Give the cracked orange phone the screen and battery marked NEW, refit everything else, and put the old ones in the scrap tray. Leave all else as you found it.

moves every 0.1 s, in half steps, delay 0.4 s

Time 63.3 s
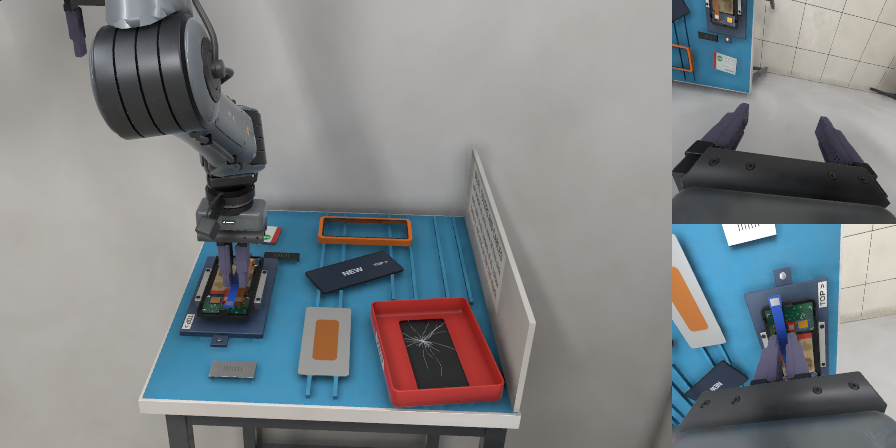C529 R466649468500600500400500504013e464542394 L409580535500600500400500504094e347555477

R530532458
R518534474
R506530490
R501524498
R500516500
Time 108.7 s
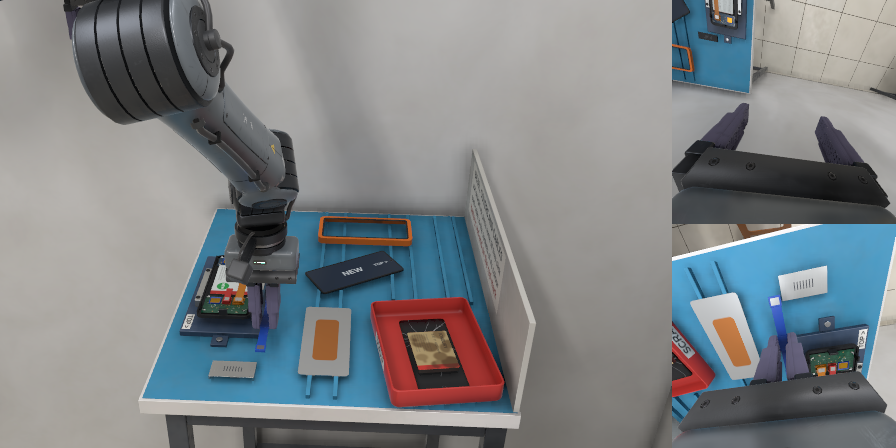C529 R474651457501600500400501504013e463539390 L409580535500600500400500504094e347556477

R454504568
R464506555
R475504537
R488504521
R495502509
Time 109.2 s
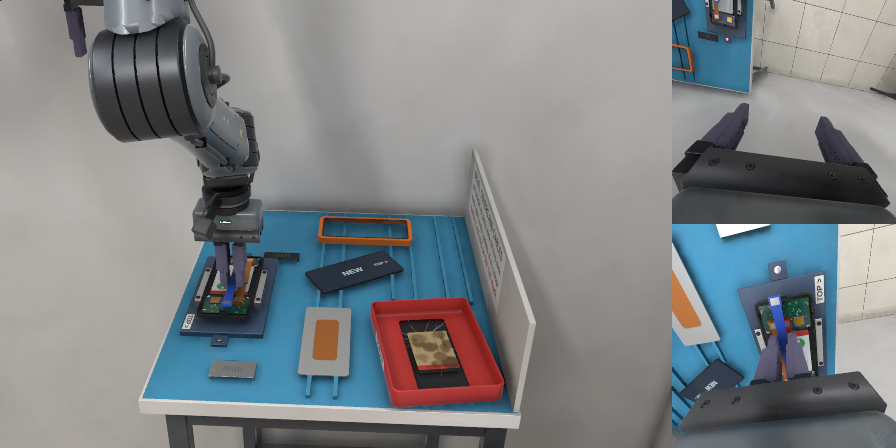C529 R460650478501600500400501503013e461548401 L409580535500600500400500503094e347556477

hold
hold
hold
R500510500
R500520500
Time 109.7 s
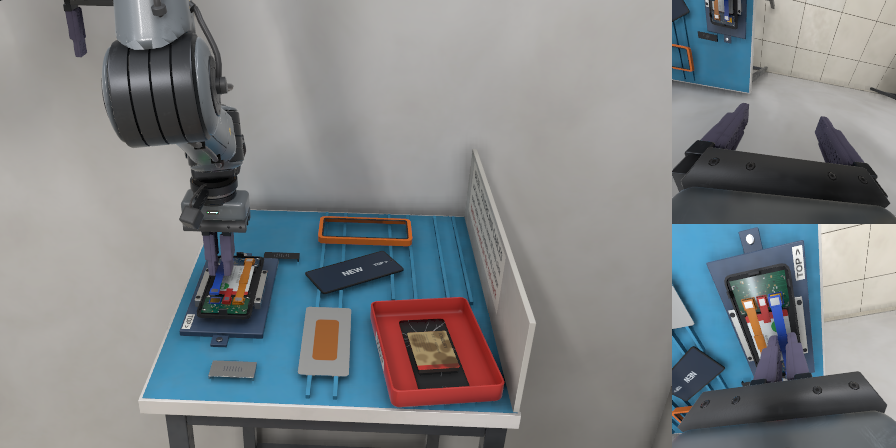C529 R456651484501600500400501503013e461551406 L409580535500600500400500504094e347556477

R500518500
R500512500
R500510500
R500512500
R500514500
hold
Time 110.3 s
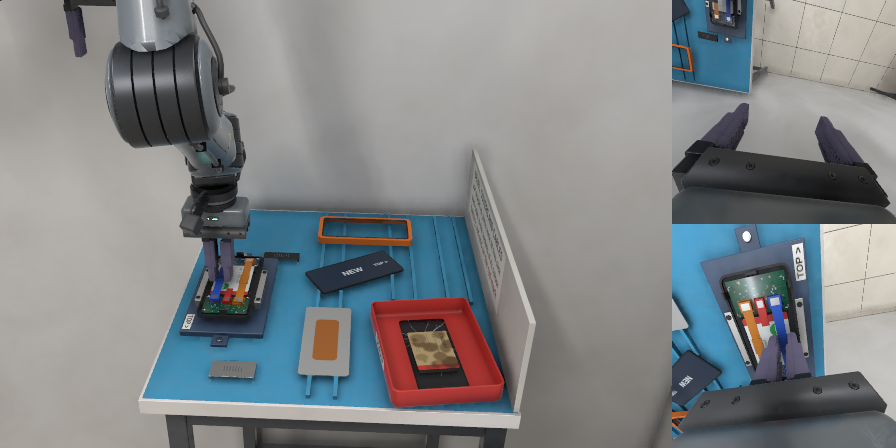C529 R456654484500600500400500503013e461552407 L409580535500600500400500503094e347556477

R500506500
R500500500
R500498500
hold
hold
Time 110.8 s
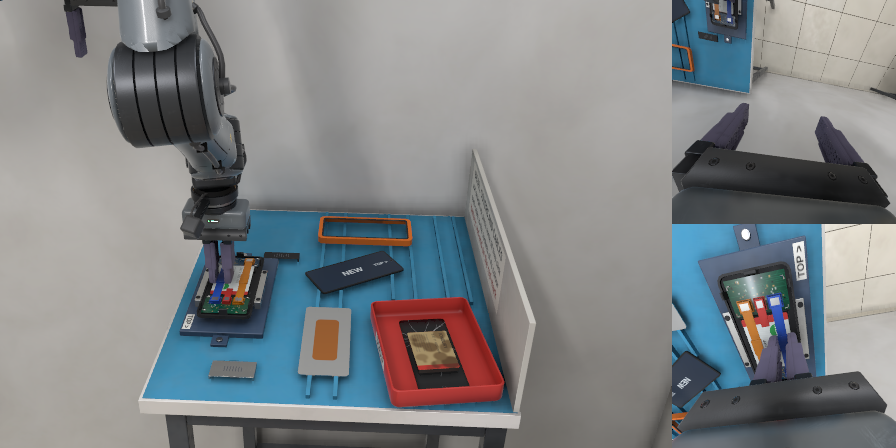C529 R456655484500600500400500503013e461552408 L409580535500600500400500504094e347556477

hold
R500500500500500500510
hold
hold
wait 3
R500488500
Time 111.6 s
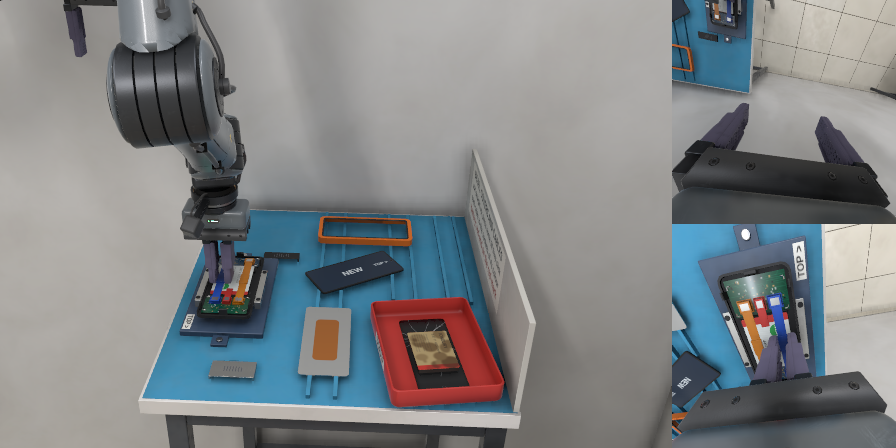C529 R456655484500600500400501503013e462552408 L409580535500600500400500503094e347556477

R502476501500500500540
R506478509500500500540
R513484522500500500534
R526490542
R539494559
R546500567
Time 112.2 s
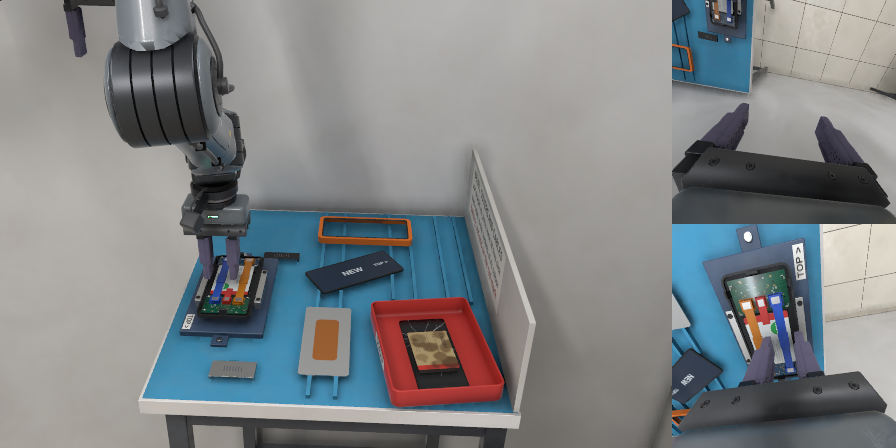C529 R456652484501600500400501503037e461551406 L409580535500600500400500504094e347556477

R547504568
R547510568
R547514568
R541518560
R532522547
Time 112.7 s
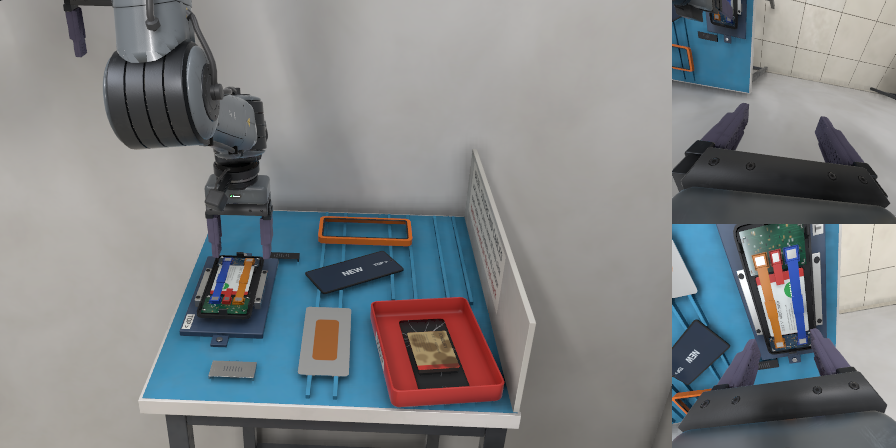C529 R465650496501600500400501503071e459556416 L409580535500600500400500504094e347556477

R524522531
R515518518
R506512506
R501506503502500501500
hold
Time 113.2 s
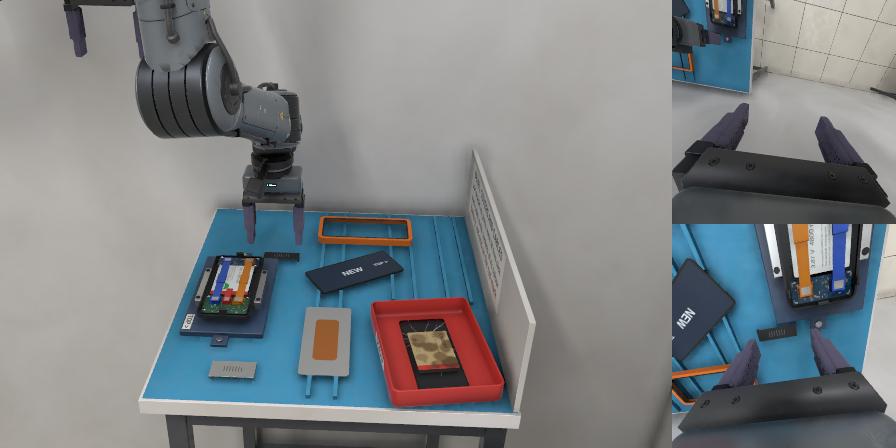C529 R477655514500600500400500503071e463560436 L409580535500600500400500503094e347556477

hold
R498512499
R499524497
R500520500
R502510501
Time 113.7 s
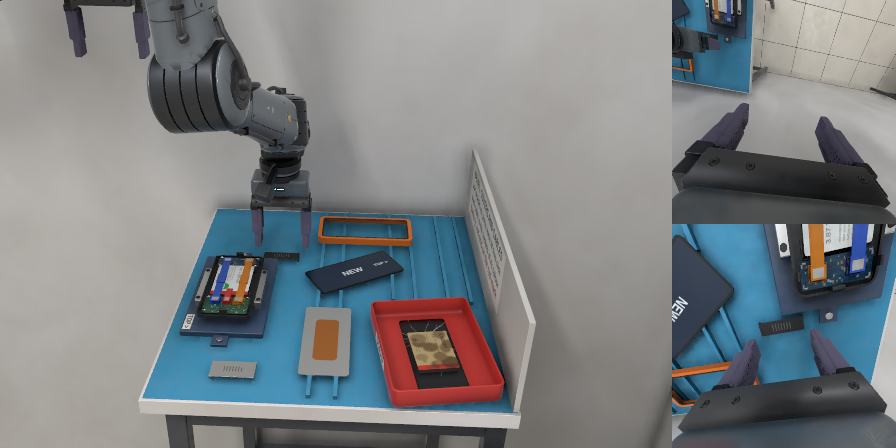C529 R478657516500600500400500504071e463561438 L409580535500600500400500504094e347556477

hold
hold
R500500500500500500482
hold
hold
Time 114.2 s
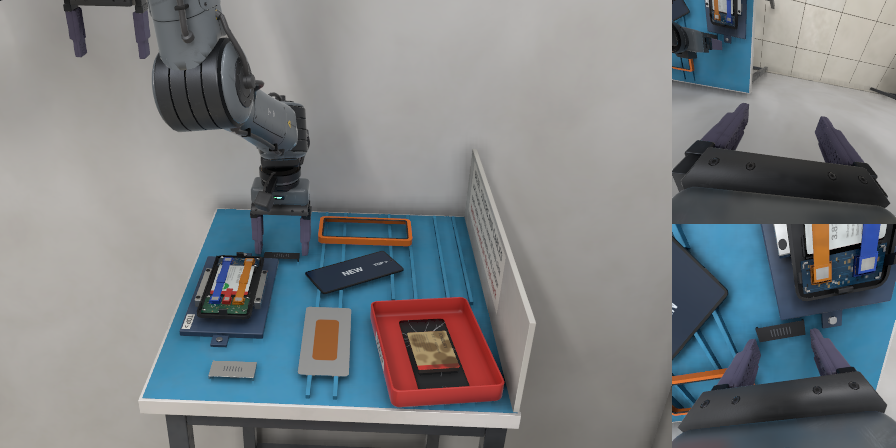C529 R478661516500600500400500503071e464561440 L409580535500600500400500504094e347556477

hold
hold
hold
hold
hold
R500486500500500500490
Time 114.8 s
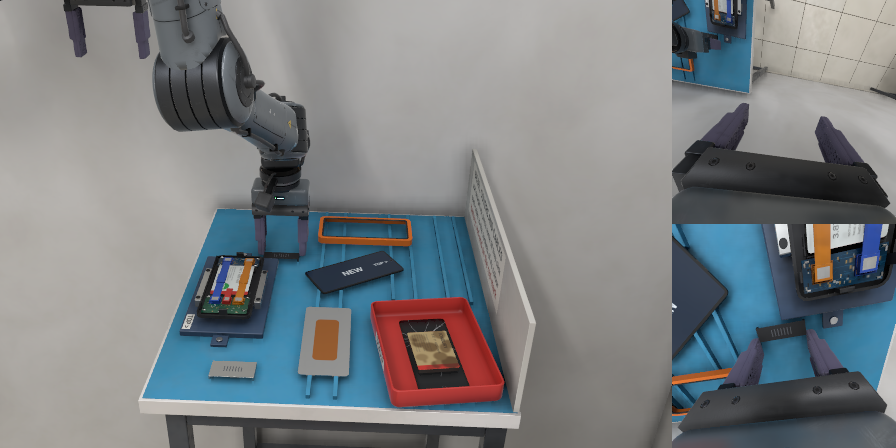C529 R478661516500600500400500503061e464561440 L409580535500600500400500503094e347556477

R498470499
R491460492
R478458482
R458466465
R442476453
R442488453
R452498464
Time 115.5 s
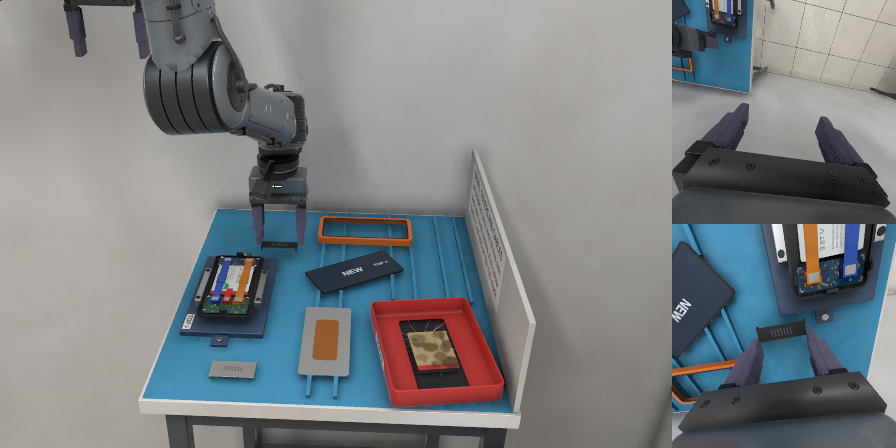C529 R477654515500600501400500503061e462560436 L409580535500600500400500503094e347556477

R468506476
R481510486
R491506492
hold
hold
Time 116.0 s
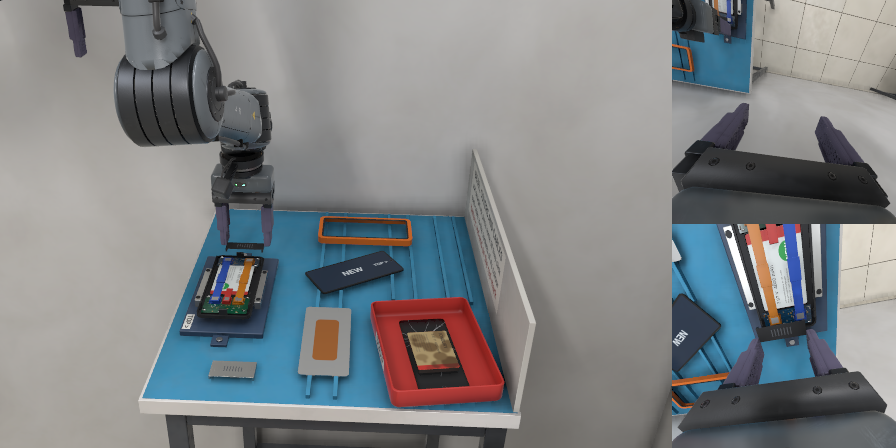C529 R463650504500600500400500503061e459558423 L409580535500600500400500503094e347556477

hold
R500512500
R500522500
R501518503
R502512501
R500512500
